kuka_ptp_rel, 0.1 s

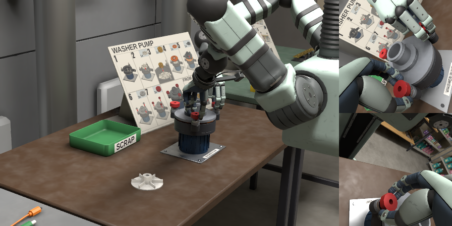R joints 136 19 41 102 11 -62 -115, 394 -53 140, -1 -2 -100, -70 72 -1, 30, tips 13 18 105, 20 60 105, 5 60 105, -8 36 47. L joints 148 30 53 139 41 6 -14, 392 72 141, -1 0 -100, -87 49 1, 30, tips 14 -18 104, 21 -60 106, 5 -61 105, -8 -36 47. Torso joints 657. Base. Camera -330 1405 643, 49 -81 -32, -85 -53 3

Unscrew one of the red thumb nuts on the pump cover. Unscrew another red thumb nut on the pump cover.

R: PTP_REL {A1 0.89, A2 3.88, A3 1.19, A4 4.45, A5 1.71, A6 8.15, A7 8.30}
R: GRIP(35.9)
L: PTP_REL {A1 -1.88, A2 3.09, A3 -0.86, A4 -3.01, A5 -3.82, A6 -6.42, A7 -14.22}
L: GRIP(36.3)
L: SET_ring({ring_x 0.0, ring_y 0.6, ring_z 1.3})
